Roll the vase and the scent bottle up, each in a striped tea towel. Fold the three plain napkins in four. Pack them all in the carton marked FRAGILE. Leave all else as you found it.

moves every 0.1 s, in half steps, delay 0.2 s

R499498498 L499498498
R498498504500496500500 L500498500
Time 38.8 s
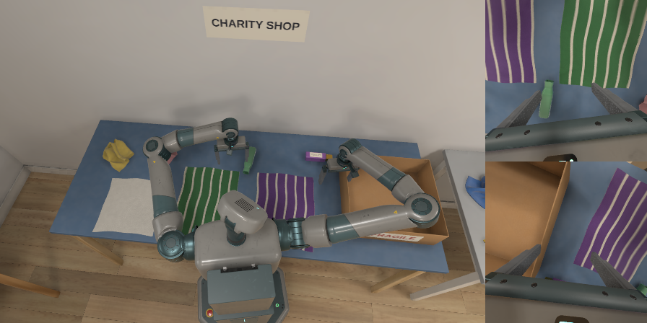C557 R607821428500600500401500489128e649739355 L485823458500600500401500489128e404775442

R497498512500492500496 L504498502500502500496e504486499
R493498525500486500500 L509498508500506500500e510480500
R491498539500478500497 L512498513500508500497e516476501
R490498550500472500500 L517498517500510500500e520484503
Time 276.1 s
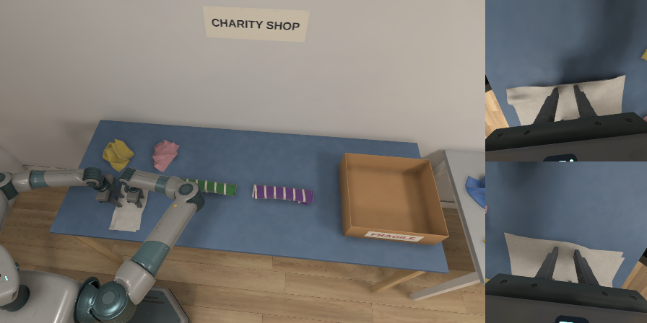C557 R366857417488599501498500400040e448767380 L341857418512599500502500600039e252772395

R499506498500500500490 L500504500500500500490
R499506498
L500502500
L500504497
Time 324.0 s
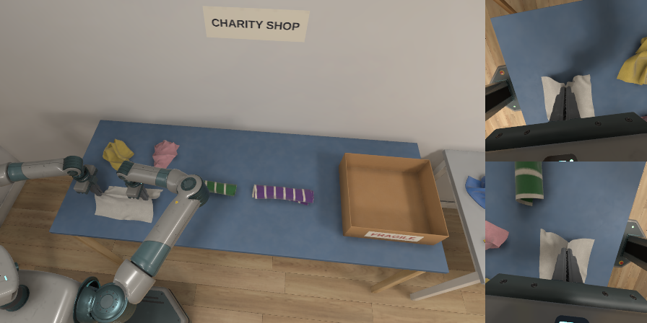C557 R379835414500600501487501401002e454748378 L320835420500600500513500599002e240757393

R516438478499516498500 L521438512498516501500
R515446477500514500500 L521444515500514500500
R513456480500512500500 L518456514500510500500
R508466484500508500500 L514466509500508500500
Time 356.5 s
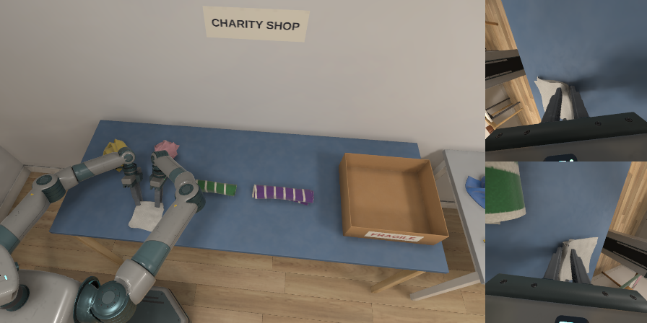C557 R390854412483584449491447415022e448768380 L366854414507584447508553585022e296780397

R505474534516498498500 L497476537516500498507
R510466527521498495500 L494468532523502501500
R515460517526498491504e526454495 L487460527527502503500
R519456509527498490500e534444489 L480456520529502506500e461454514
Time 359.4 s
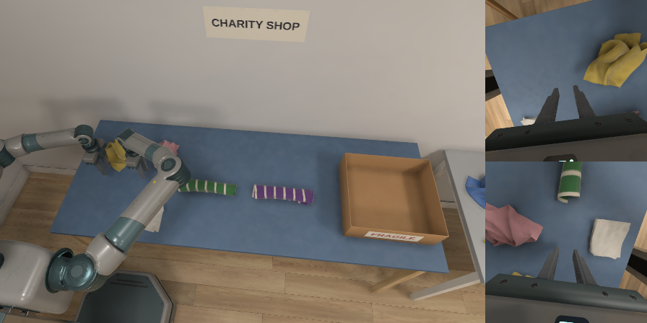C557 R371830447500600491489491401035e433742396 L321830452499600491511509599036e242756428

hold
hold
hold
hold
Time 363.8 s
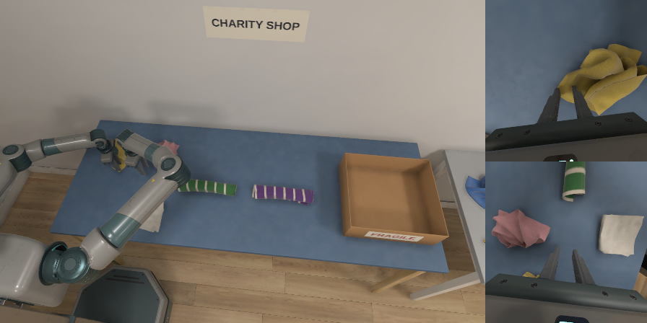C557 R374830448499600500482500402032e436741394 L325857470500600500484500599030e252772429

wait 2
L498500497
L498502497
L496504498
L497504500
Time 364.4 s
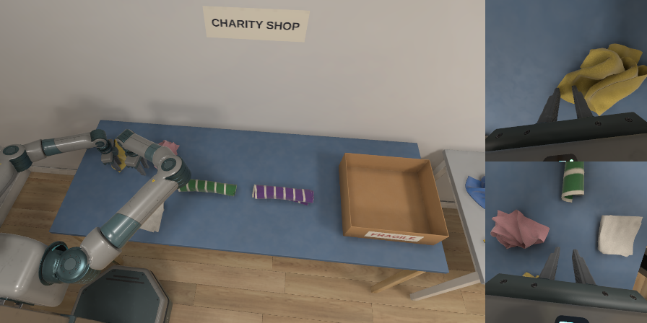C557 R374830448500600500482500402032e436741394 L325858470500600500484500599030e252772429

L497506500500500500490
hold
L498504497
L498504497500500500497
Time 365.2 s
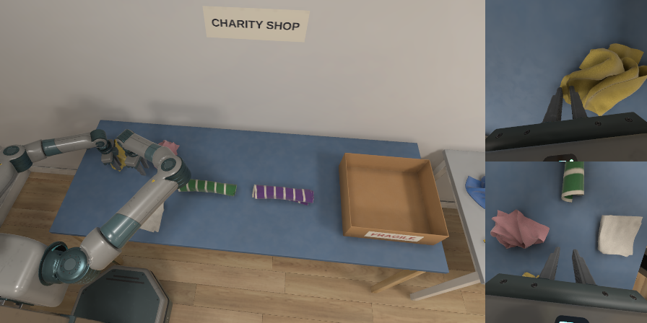C557 R374830448500600500482500402032e436741394 L325858470500600500484500599018e252772429

hold
hold
L497504500500500500495
hold
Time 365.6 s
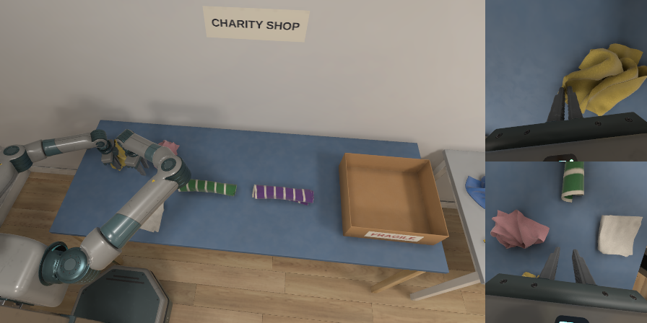C557 R374830448500600500482500402032e436741394 L325858470500600500483500599008e253772429

L498502497
L498504497
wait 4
L496488498
L496474498
L493452498502502499500
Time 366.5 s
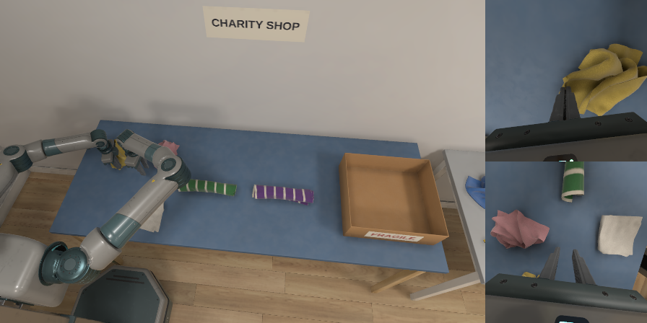C557 R374830448500600500482500402032e436741394 L325858470500600500483500599002e252772429

L492434496
L488418494500502500500
L487412492498504501500
L484410489500506500500e479448505
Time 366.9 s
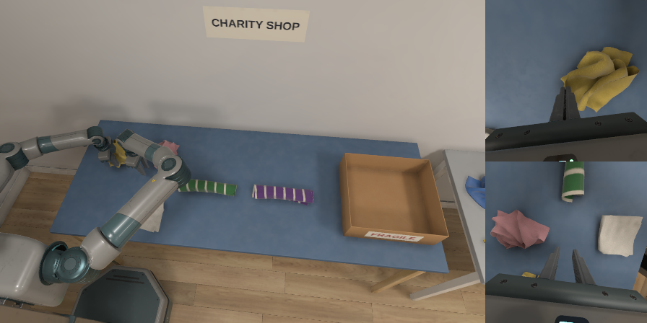C557 R374830448500600500482500402032e436741394 L324847470500600501484499599002e249766430

L481412484500506500500e479448505
L479412481500506500500e475446503
L478412477497508500500e473456500
L477412475497508500500e474456502
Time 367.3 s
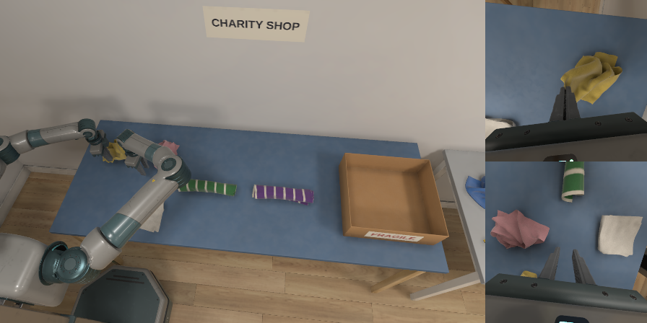C557 R374830448500600500482500402032e436741394 L321831468500600501488499599002e244757431

L478410474498506501500
L478414474498506501500
L481412474500506500500
L479412475500508500500
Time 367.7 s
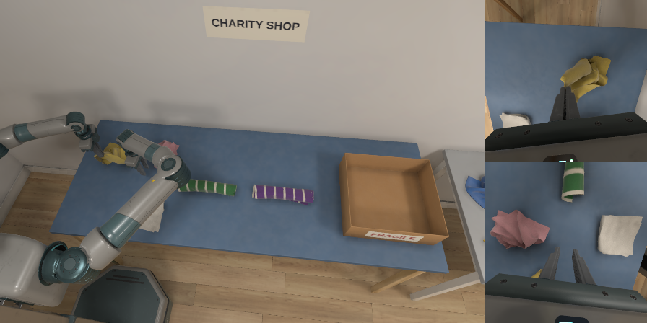C557 R374830448500600500482500402032e436741394 L318818464500600501492499600002e239750431

L480414473500508500500
L481412474498508501500e484448492
L481414471498506501500
L481412471498506501500
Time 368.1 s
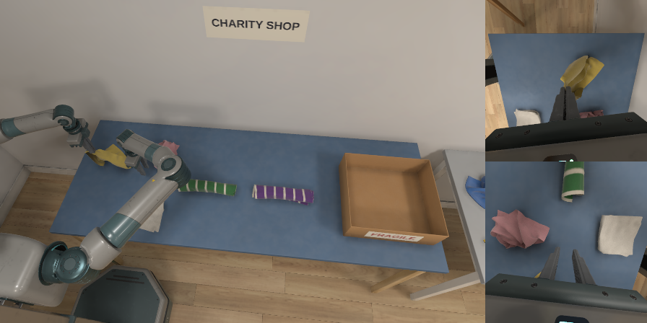C557 R374830448500600500482500402032e436741394 L314800459500600501497499600002e234739430

L482414469500506500500
L480414470500508500500
L482416469500508500500
L481414467498508501500
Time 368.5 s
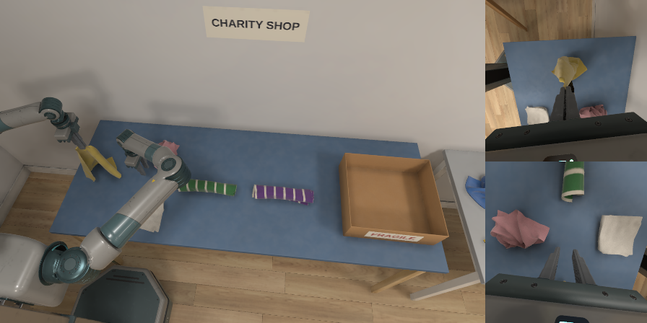C557 R374830448500600500482500402032e436741394 L312786455500600501500499600002e232732428

L482414466498506501500e489438481
L482414466498506501500e488428477
L482416466500506500500e488434477
L484420465499506498500e491440477
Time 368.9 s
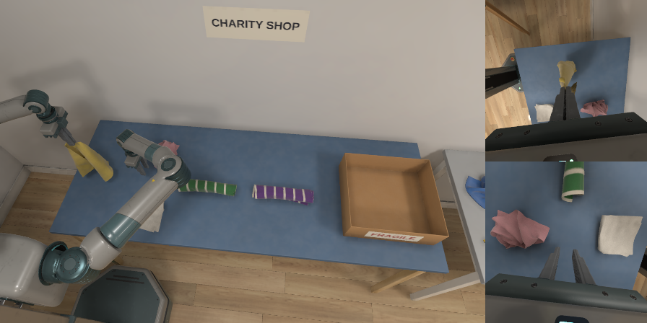C557 R374830448500600500482500402032e436741394 L308771450500600501505499600002e229723426

L483426467499506498500e490436473
L487440472500506500500e494444475
L490456480
L495476486
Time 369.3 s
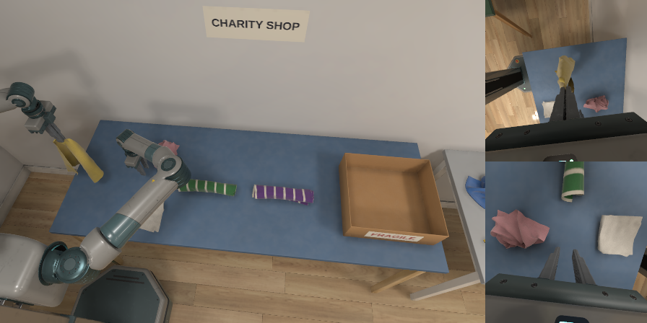C557 R374830448500600500482500402032e436741394 L305756443501600501509499600002e226708419

hold
L498496497
hold
hold
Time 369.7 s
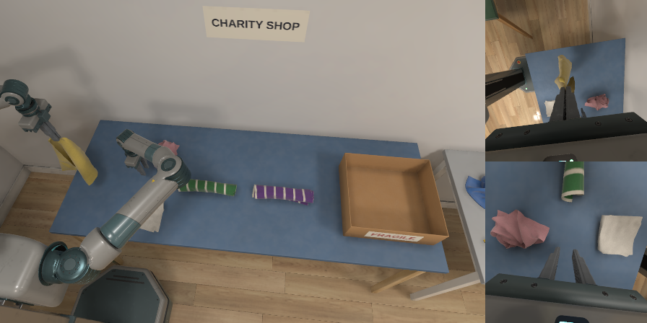C557 R374830448500600500482500402032e436741394 L305753442500600501510499599002e225706418

hold
hold
hold
hold
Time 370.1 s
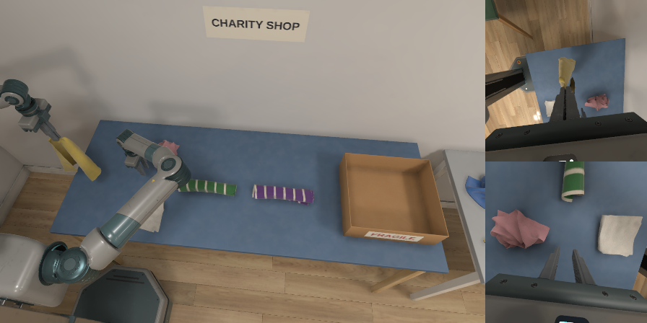C557 R374830448500600500482500402032e436741394 L305753442500600501510499599002e225705418

hold
hold
hold
hold
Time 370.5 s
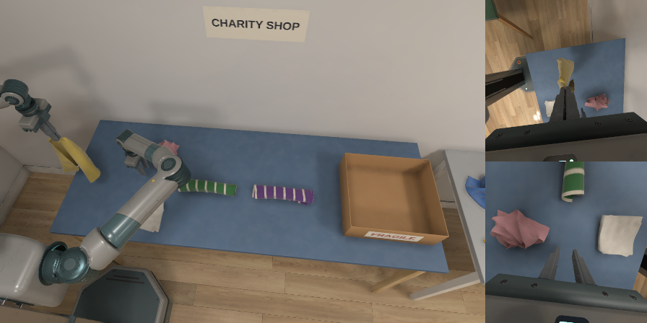C557 R374830448500600500482500402032e436741394 L305753442500600501510499599002e225705418

R495496496501500504500
R489496496503500510503
R481496494503498518500
R474496492505498524500
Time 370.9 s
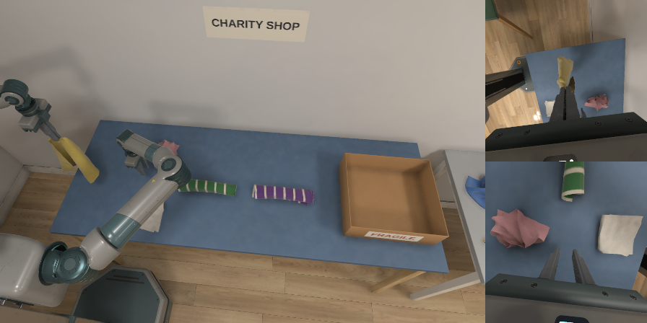C557 R373830448497600500482500402035e437741393 L305753442500600501510499599002e225705418

R468494491504498529500
R467494489504498532503
R466492491505498534500
R464494489505498534500
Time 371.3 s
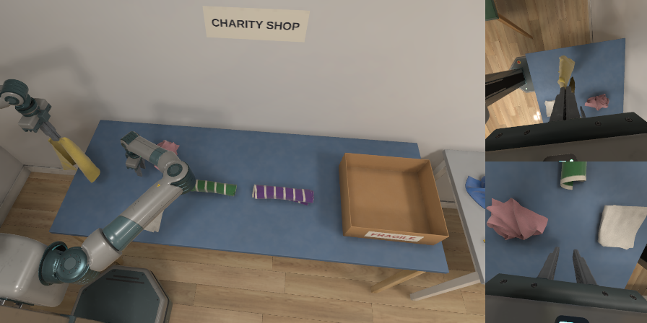C557 R368829447481598502483499401038e442745388 L305753442500600501510499599002e225705418

R463492490506498535500
R464492489506498535503
R466490491506498535500e523532473
R464490489505498534500
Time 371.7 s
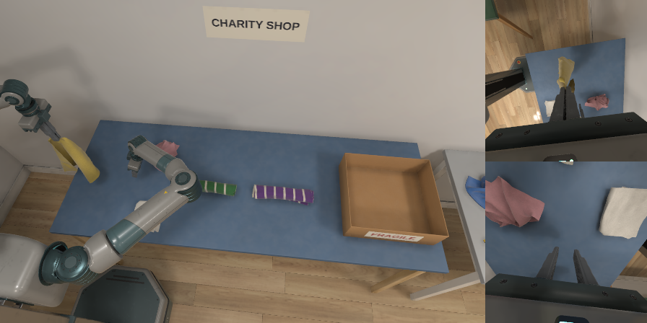C557 R362828445460592505485499401041e448752382 L305753442500600501510499599002e225705418

R464490489505498534500
R464490489505498534504
R467488489506498535500
R467488489506498535500
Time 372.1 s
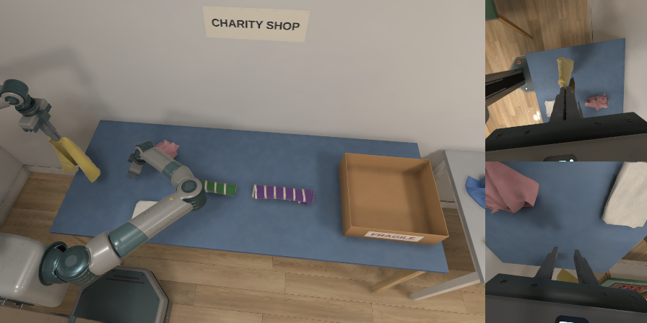C557 R356827443442581507486499401045e452758377 L305753442500600501510499599002e225706418

R467488489505498534500
R467488489505498534503
R467488489505498534500
R467488489505498534500
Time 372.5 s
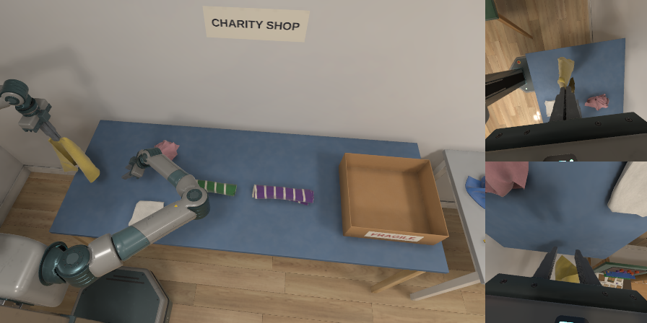C557 R350825442426567508488499401048e455766372 L305753442500600501510499599002e225706418

R470486490505498534500
R473488490505498531500e497550485
R477490492503498525500
R482492493503498518503
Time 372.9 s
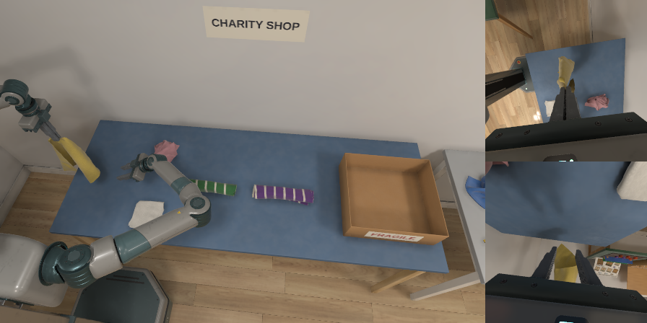C557 R345823440414550509489500401048e456776368 L305753442500600501510499599002e225706418

R488494494503500510500
hold
hold
hold
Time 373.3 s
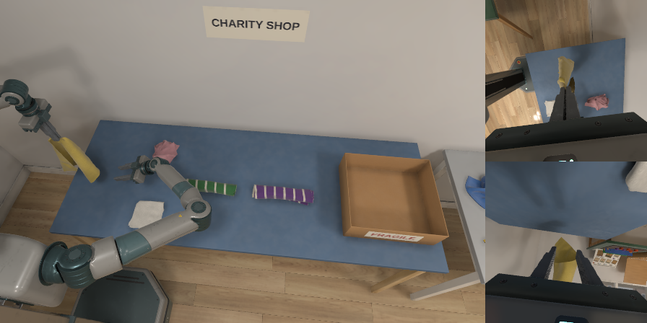C557 R343822439410543509490501401051e455779367 L305753442500600501510499599002e225705418

hold
hold
hold
R497498500
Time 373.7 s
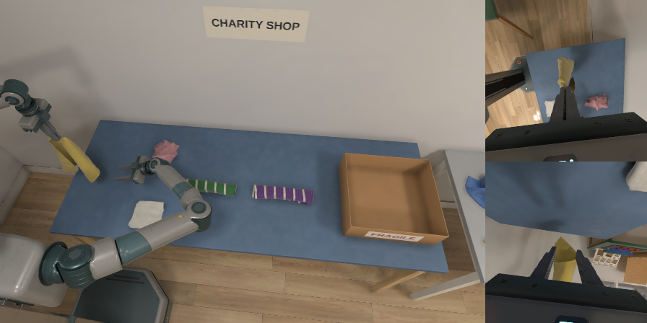C557 R343822439410542510490501401051e455779367 L305753442500600501510499599002e225706418

R494498499
hold
hold
hold
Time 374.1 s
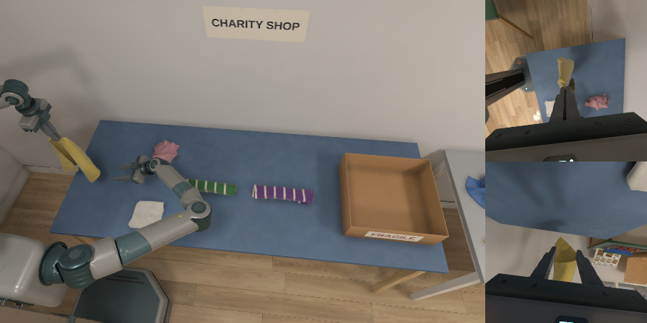C557 R343822440410542510490500401051e455780367 L305753442500600501510499599002e225705418

hold
hold
hold
hold
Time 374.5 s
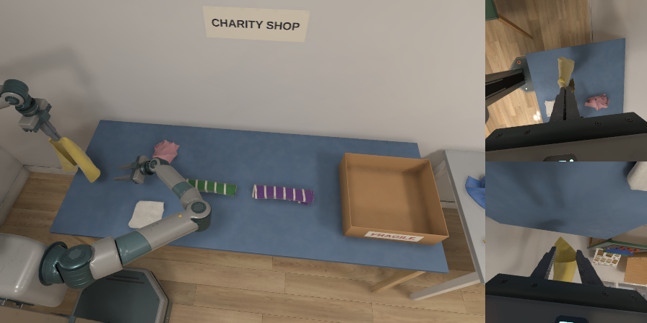C557 R342822440410542510490500401051e455780367 L305753442500600501510499599002e225705418

hold
hold
hold
hold
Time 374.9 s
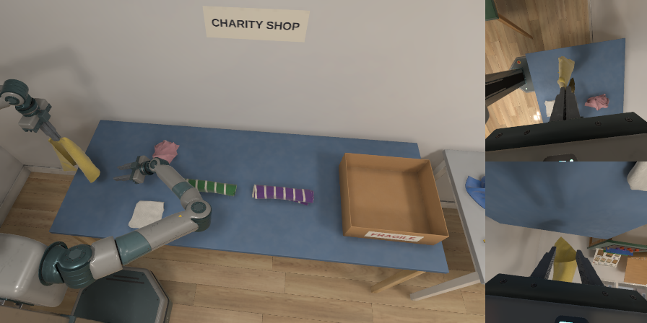C557 R342822440410542510490500401051e455780367 L305753442500600501510499599002e225705418

hold
L498498497500496500500
R498498497500500500503 L498498497500492500500
L498498497500484500500
R499498498500498500503 L497498500500478500500
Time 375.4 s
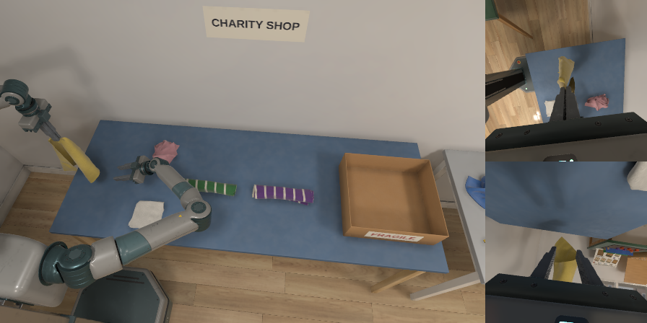C557 R342822440410542510490500401051e455780367 L305753442500600501509499600002e225705418

L497498500500474500500
R497498500500500500503 L498498497500472500500
L498498497500470500500
R498498497500500500504 L498498497499470498500
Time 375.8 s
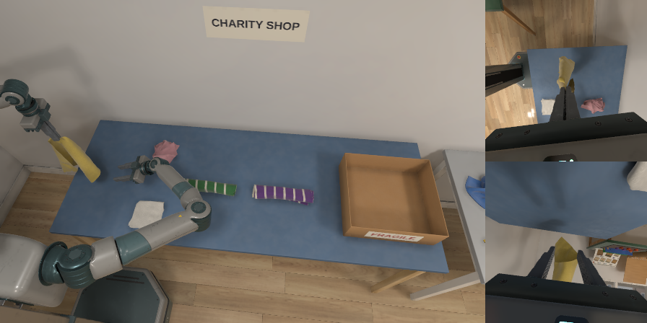C557 R343822440410542509490500400060e455780367 L305753442500600500495500600002e226704418

L498498497499470498500
R498498497500500500503 L496498498500470500500
L496498498500470500500e504488495
R498498497500500500503 L498498497500470500500
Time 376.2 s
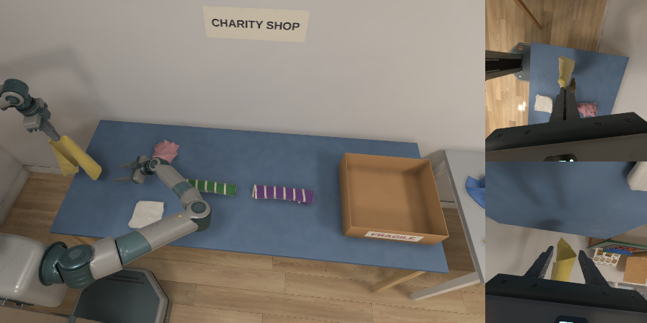C557 R343822440410542509490500400067e455780367 L305753442500600500476500597002e225703417

R499498498 L498496497500470500500
R499498498500500500503 L498496497500470500500
L499498498500470500500
R496498498500500500504 L499498498500470500500
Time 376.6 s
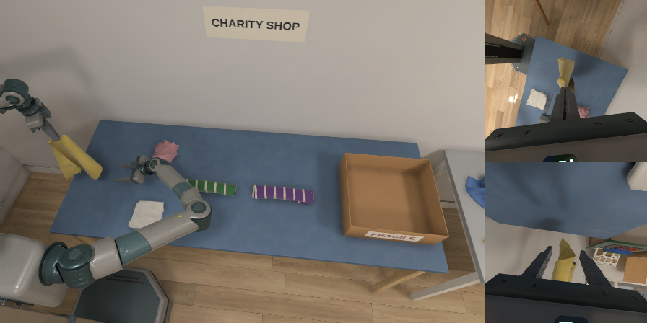C557 R343822439410542509490500400073e455780367 L305753442500600500458500591002e225701416

L496498498502470499500
R498498497500500500503 L496496498502470499500
R499498498 L496498498500470500500
R499498498500500500503 L498498497500470500500
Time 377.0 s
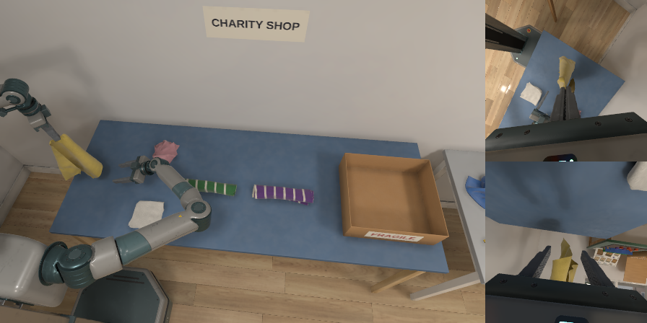C557 R342822440410542509490500400077e455780367 L305753442500600500444500583002e226700416

L498498497500470500500
R499498498500500500503 L498498497500470500500e504488495
L498498497500470500500
R498496497500500500503 L498498497500470500500
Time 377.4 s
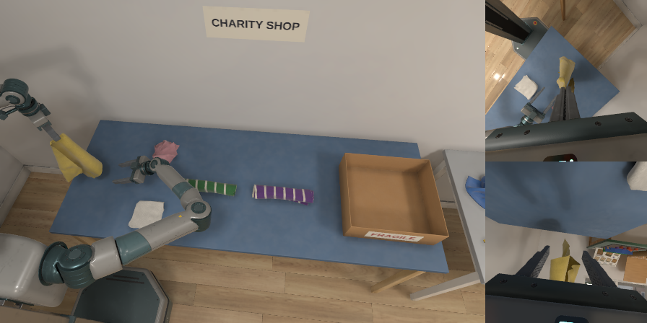C557 R343822440410542509490500400086e455780367 L305752442500600500427500569002e225698415

L498496497500470500500
R496498498502500499504 L497496500499470498500
L497498500499470498500
R497498500499500498503 L496498498500470500500
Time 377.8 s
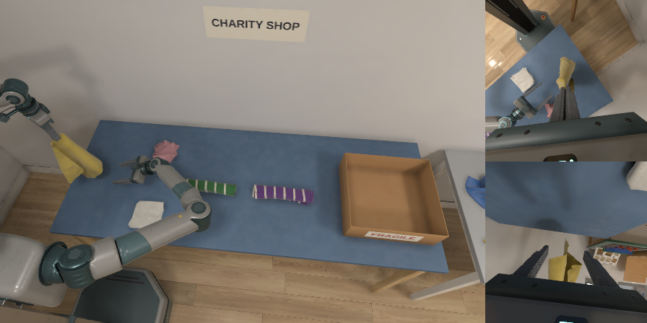C557 R343822439410542509490500400089e455780367 L305752442500600500417500555002e226697414

L498498497502470499500
R499498498500500500503 L498498497502470499500
L498498497500470500500
L498498497500474500500e506490495
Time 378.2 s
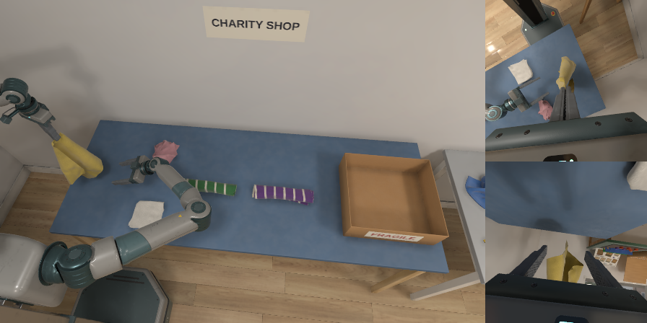C557 R342822440410542509490499400099e455780367 L305752442500600500407500536002e225695413

L498498497500480500500
L498496497500484500500
L496498498
hold
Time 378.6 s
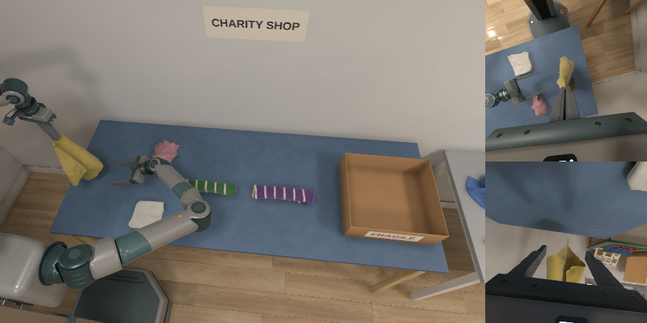C557 R343822440410542509490500400099e455780367 L305752442500600500402500522002e226693412

hold
hold
hold
L498498497
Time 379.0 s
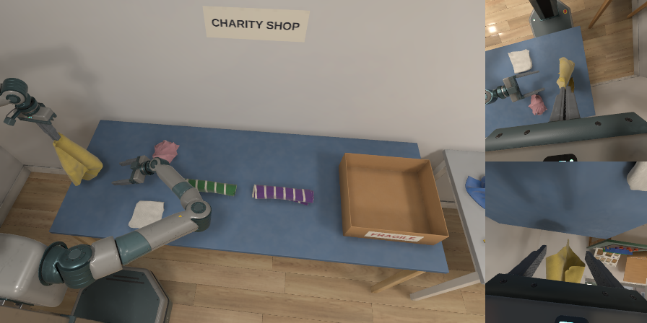C557 R343822440410542509490500400099e455780367 L305752442500600500402500519002e226693412

hold
L496498495
hold
hold
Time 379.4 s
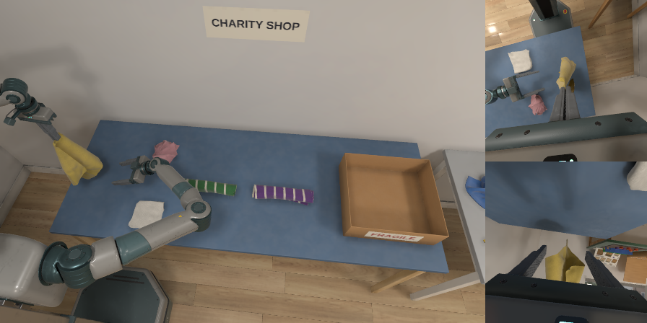C557 R343822440410542509490500400099e455780367 L305752442500600500402500519002e226693412

hold
hold
hold
hold
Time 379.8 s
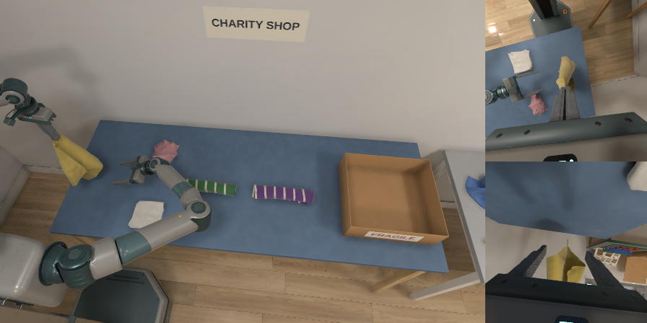C557 R343822440410542509490500400099e455780367 L305752442500600500402500519002e226693411

hold
hold
hold
hold
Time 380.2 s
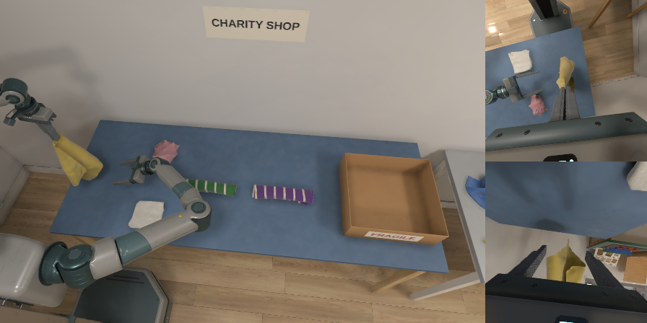C557 R343822440410542509490500400099e455780367 L305752442500600500402500519002e226693411

hold
hold
hold
hold
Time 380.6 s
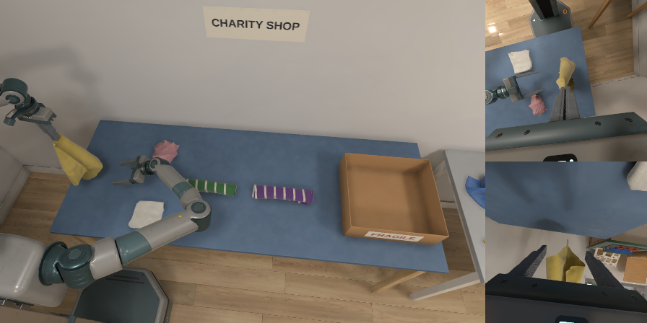C557 R343822440410542509490500400099e455780367 L305752442500600500402500519002e226693411

hold
hold
hold
hold
hold
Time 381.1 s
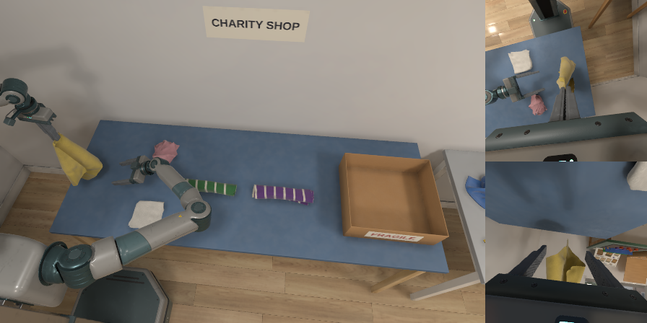C557 R343822440410542509490500400099e455780367 L305752442500600500402500519002e226693411

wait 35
R495494496 L498498497500502500500
R491488494500498500496 L498498497500508500500
R486482491 L498498497500514500500
R482478489500500500496 L497498500502518499500
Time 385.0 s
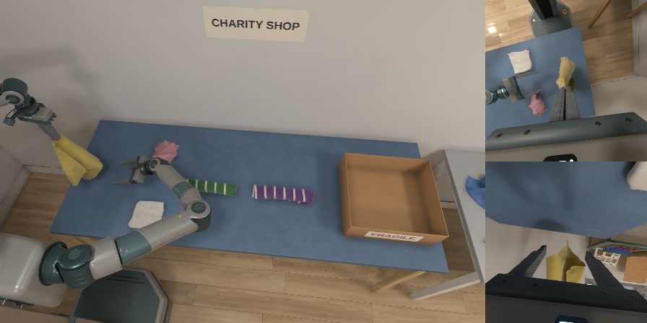C557 R342821439410542509490500400095e455780367 L305752442500600500402500521002e226693412

R479476488 L497500500502522499500
R478472487500500500496 L496500498500524500500
R478470487 L498498497500524500500
R477470485500500500496e498480511 L498498497500524500500
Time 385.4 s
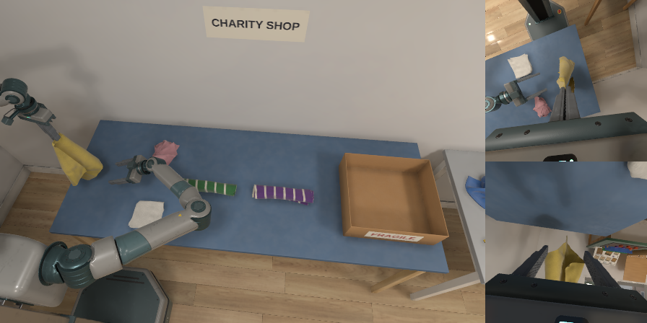C557 R339817438410542509490500400087e455778368 L305752442500600500406500533002e225695412

R477472485 L498498497500526500500
R477470485500500500496 L498498497500526500500
R477470485 L498498497500526500500
R476470488502500499496 L499498498500526500500
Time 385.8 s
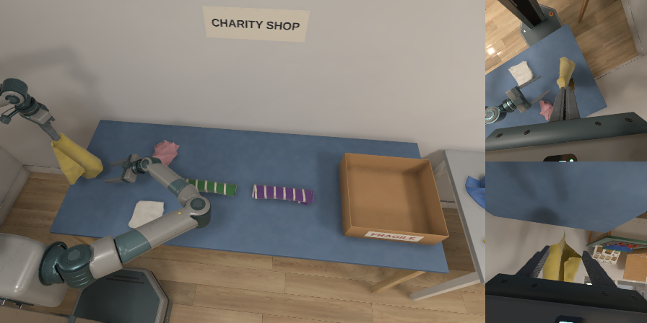C557 R335812435410542509490500400079e455774369 L305752442500600500412500548002e225696413

R476472488 L497498500500526500500e502506503
R477472485500500500497 L496498498502524499500
R478472487 L498498497502524499500
R479474485 L498498497500522500500
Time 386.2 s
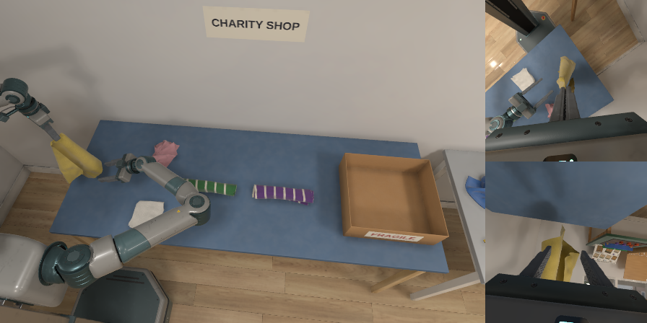C557 R331808433410542509490500400072e455771371 L305752442500600500421500561002e225697414

R483478490 L498498497500518500500
R487484492 L499498498500512500500
L498500497500508500500
R495494496500500500497
